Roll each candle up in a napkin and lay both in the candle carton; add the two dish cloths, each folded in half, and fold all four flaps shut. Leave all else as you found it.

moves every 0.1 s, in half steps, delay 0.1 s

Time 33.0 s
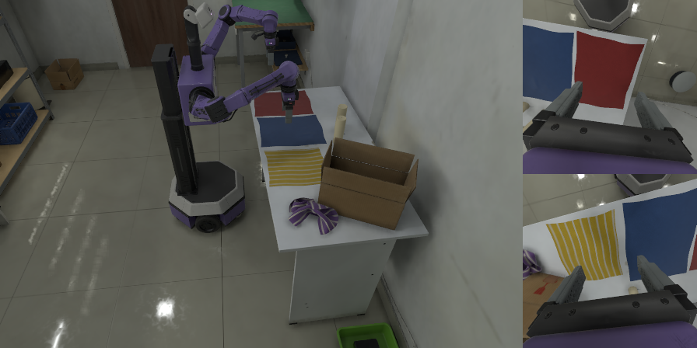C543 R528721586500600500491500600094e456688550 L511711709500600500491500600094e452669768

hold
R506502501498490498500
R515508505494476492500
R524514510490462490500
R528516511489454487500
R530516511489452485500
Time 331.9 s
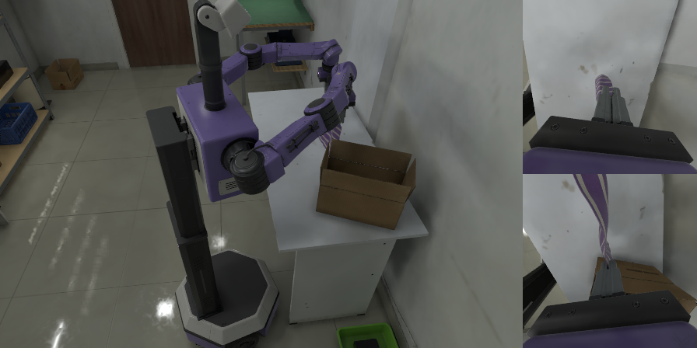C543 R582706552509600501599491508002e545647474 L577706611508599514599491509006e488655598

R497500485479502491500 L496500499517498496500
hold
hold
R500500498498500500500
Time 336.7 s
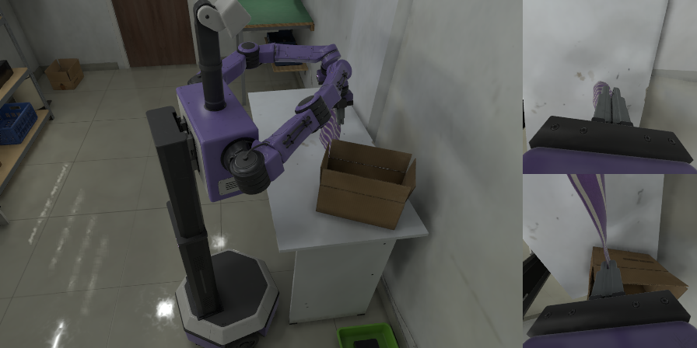C543 R581706550515598488599486508002e540648480 L576706611511596525599487508006e486654599

hold
hold
hold
hold
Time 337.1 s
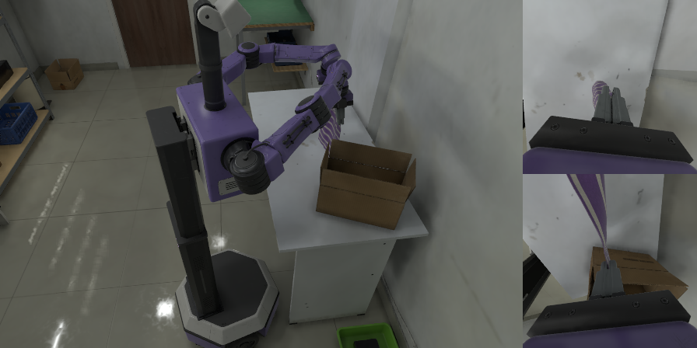C543 R581706550515598488599486508002e540648480 L576706611511596525599487508006e486654599

hold
hold
hold
hold
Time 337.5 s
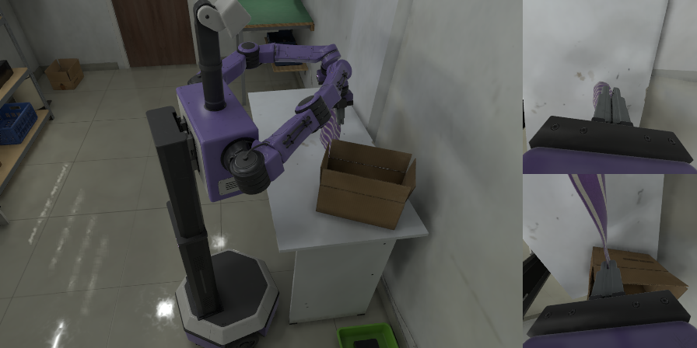C543 R581706550515598488599486508002e540648480 L576706611511596525599487508006e486654599

hold
hold
hold
hold
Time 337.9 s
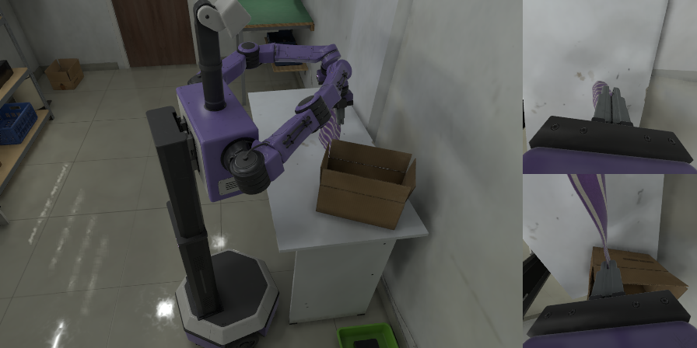C543 R581706550515598488599486508002e540648480 L576706611511596525599487508006e486654599

hold
hold
hold
hold
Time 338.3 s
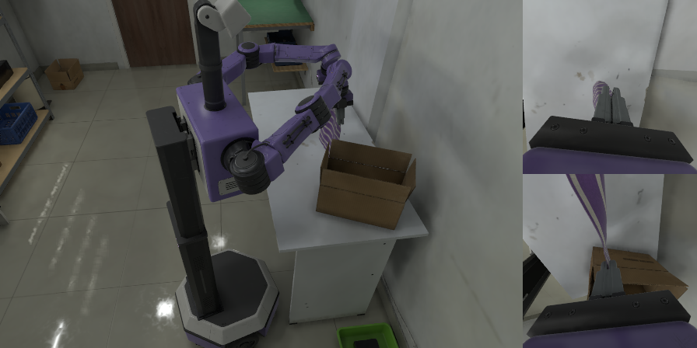C543 R581706550515598488599486508002e540648480 L576706611511596525599487508006e486654599

hold
hold
hold
hold
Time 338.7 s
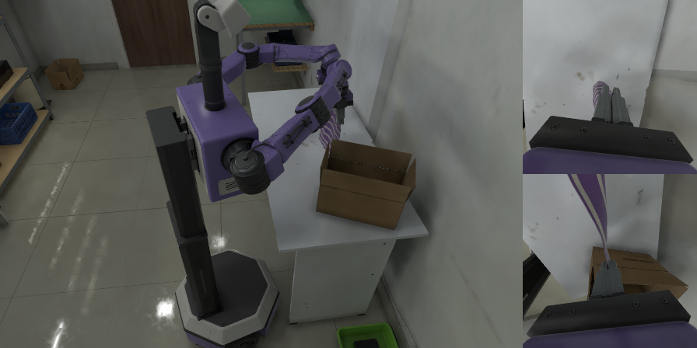C543 R581706550515598488599486508002e540648480 L576706611511596525599487508006e486654599

hold
hold
hold
hold
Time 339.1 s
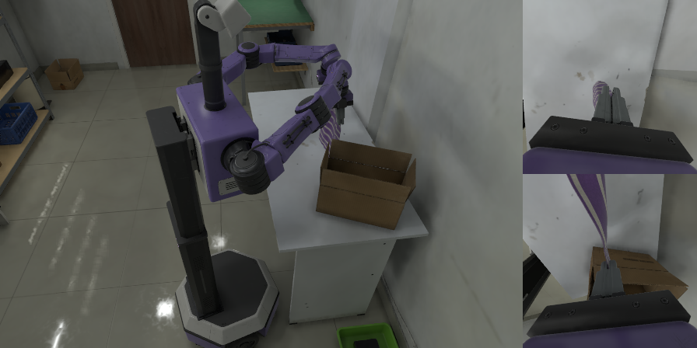C543 R581706550515598488599486508002e540648480 L576706611511596525599487508006e486654599

hold
hold
hold
R490520498500500498500 L488520499504500499500
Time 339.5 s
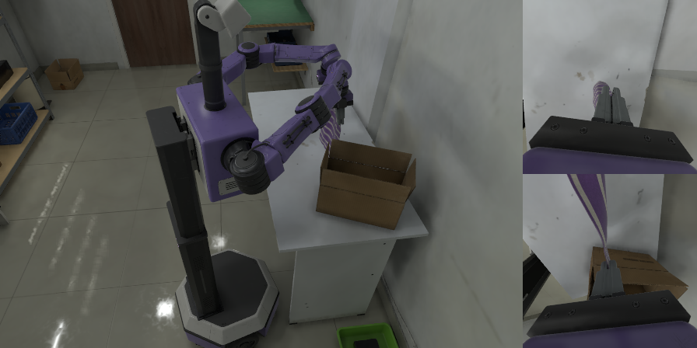C543 R581706550515598488599486509002e540648480 L576706611511596525599487508006e486654599

R478542497 L478540499507500497500
R468560497 L467560499511498498500
R462566497500500498500 L463564500511498498500
R460564497501500496500 L459564499509498498500
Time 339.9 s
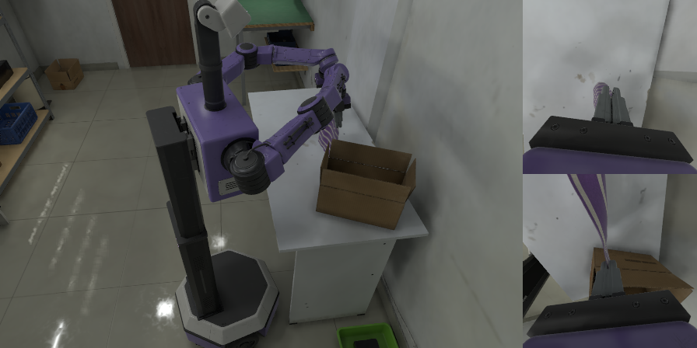C543 R579711549515598488599486508002e542648478 L574711611512595528599486508006e484656601

R458562497503500497500 L457562498
R456560494505498497500 L456560496503500497500
R454560496505498497500 L454558494501500496500
R452558495505498495500 L452558493501500496500
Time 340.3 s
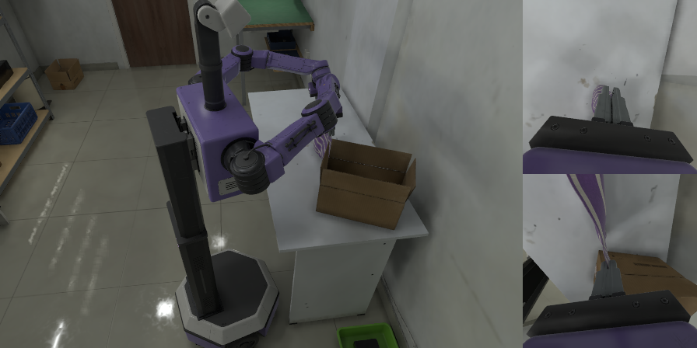C543 R573721549517598489598484508002e545649475 L567721611512594532598484508006e478660605

R450558495505500495500 L450556493501500496500
R450556495507500495500 L448556494499500496500
R448556492507500497500 L448554494499500496500
R448554494507498497500 L446554492499500496500
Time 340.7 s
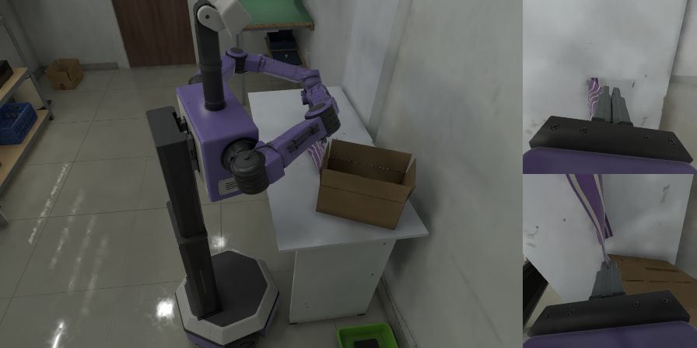C543 R565730548520598492598481508002e547651473 L560730610515593533598482508006e471663608

R446554494505498497500 L446554492501500496500
R446554494505498495500 L446554492501500496500
R446554492505498495500 L446554492501500496500
R446554492505500495500 L446554492499500494500e451526507
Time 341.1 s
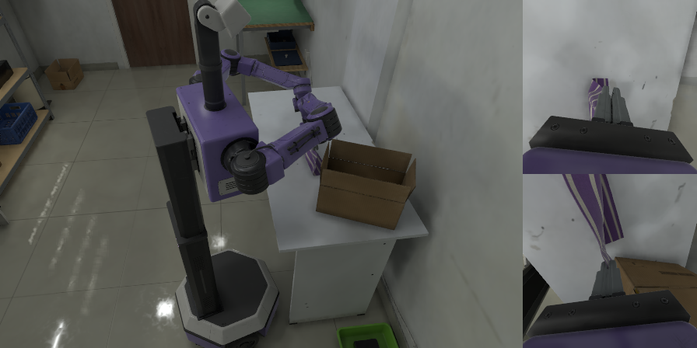C543 R557739547521598495597479508002e548654473 L552738609517593533598479508006e463666610

R448554492503500495500 L447554490499500494500e449522507
R447554490501500494500 L447554490499500494500
R447556490501500494500 L447554490501500494500
R447554490501500494500 L447554490501500494500
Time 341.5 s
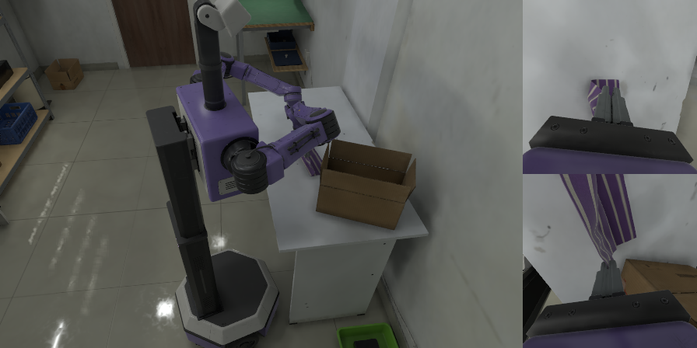C543 R549748546524597497597476508002e547657474 L543747607520592532597476508006e456669611

R447554488501500494500 L447554488501500494500
R447552488501500494500 L447552488499500494500
R445550488501500494500e484532517 L445550488500500492500
R445548488499500494500e485538513 L443550487
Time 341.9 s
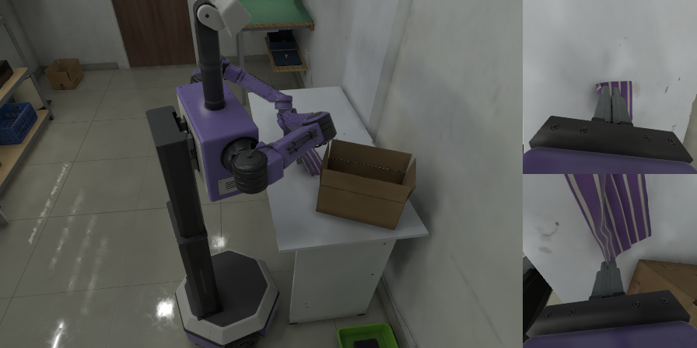C543 R541756544527596497596473508002e545661476 L535755606523592533596473508006e450671611

R443546487499500494500e488550508 L441546487499500494500
R441544487499498494500e486554509 L441544487501500494500
R439542488501498494500e487554505 L440542486501500494500
R437540488501500494500e482554506 L438540486
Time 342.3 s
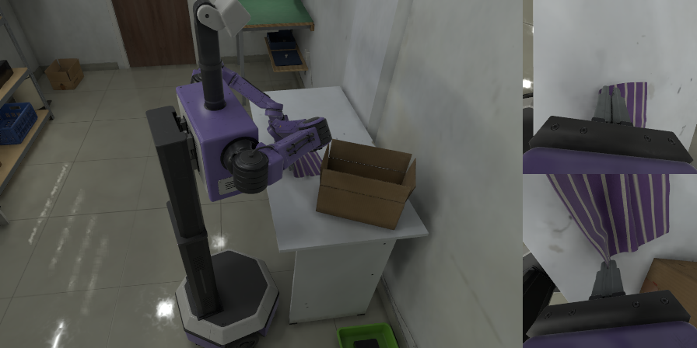C543 R532764543530595497595470508002e543667478 L526763604526591533595470508006e443672611

R438538486501500494500e483554502 L436538485501500496500
R434536485e478554505 L434538485499500496500
R438534486501500496500e479550503 L438534486
R451524489e483536504 L453524489
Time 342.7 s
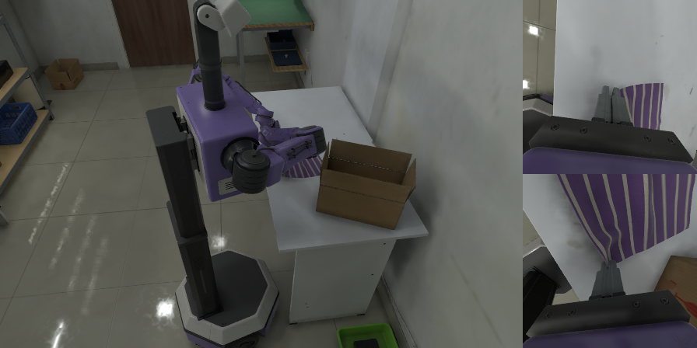C543 R522770540533594498594467508002e540676479 L517769602528590534594467508006e437673611

Re489522502 L473512494500500498500
hold
hold
hold
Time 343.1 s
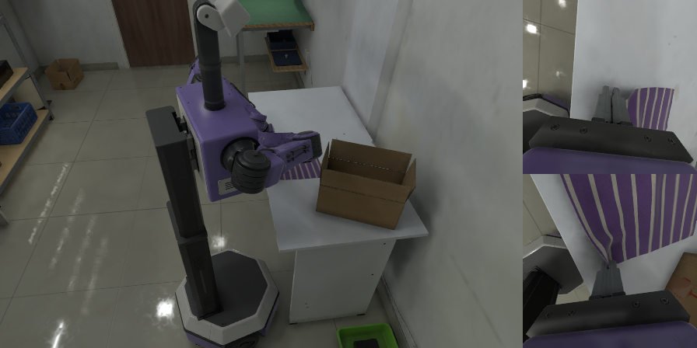C543 R516773539534594498594466508002e538680479 L511772600530589534594466508006e434672611

hold
hold
hold
hold
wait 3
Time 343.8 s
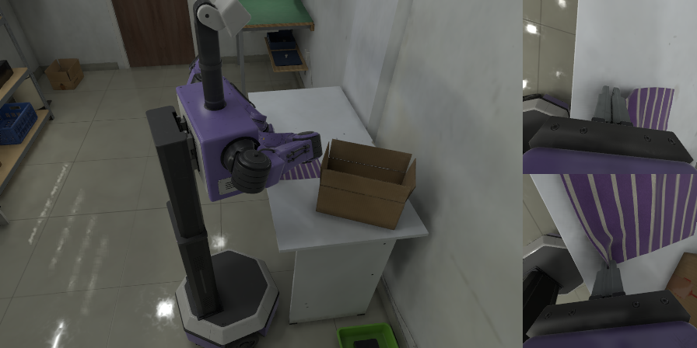C543 R516773539534594498594466508002e538681479 L511772600530589534594466508006e434672611

hold
hold
hold
R500500500
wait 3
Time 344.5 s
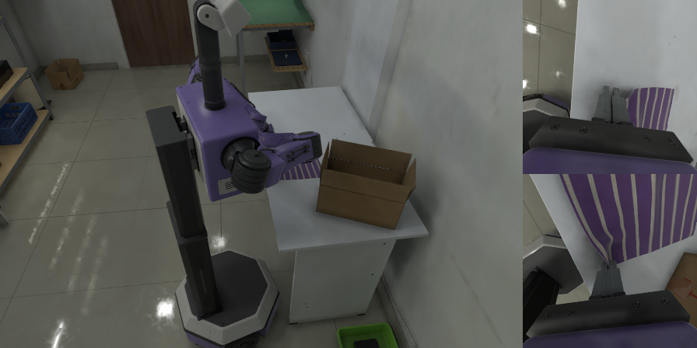C543 R516773539534594498594466508002e538681479 L511772600530589534594466508006e434672611

hold
hold
hold
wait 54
R500500500500500500534 L500500500500500500530
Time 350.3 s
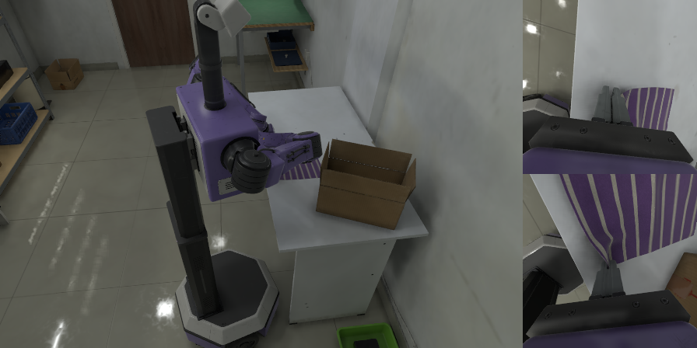C543 R516773539534594498594466508002e538681479 L511772600530589534594466508006e434672611

hold
R500498500e500506498
Re500508498 L500498500
hold
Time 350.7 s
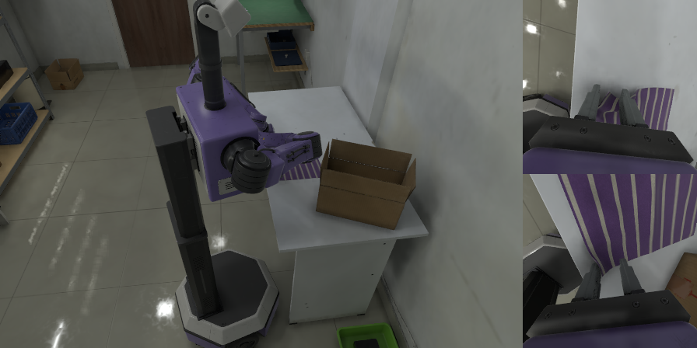C543 R516773539534594498594466508036e538681479 L511772600530589534594466508036e434672611

hold
hold
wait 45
R500498500e501508496
R493486496e503510495 L493486496
